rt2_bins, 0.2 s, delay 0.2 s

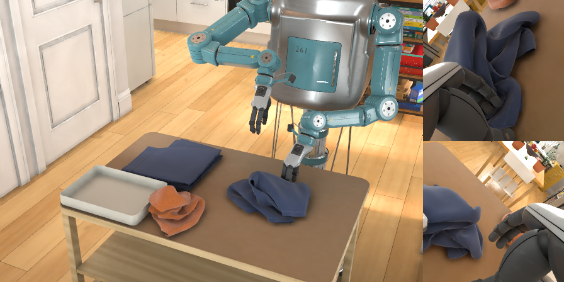R 436 -79 1003, 0 0 -100, 100 0 0, 60, tips 15 9 124, 21 84 125, 4 84 126. L 449 45 820, 2 0 -100, -99 17 -2, 34, tips 15 -23 124, 21 -72 125, 4 -71 125. Base. Camera 2005 471 1829, -80 -37 -47, -42 91 0

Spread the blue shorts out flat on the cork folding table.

0 128 128 128 128 128 128 95 128 128 128 128 128 128 128 128 128 128 128 128 128 128 128 197 128 126 128 128 129 128 128 130 129 128 128 128
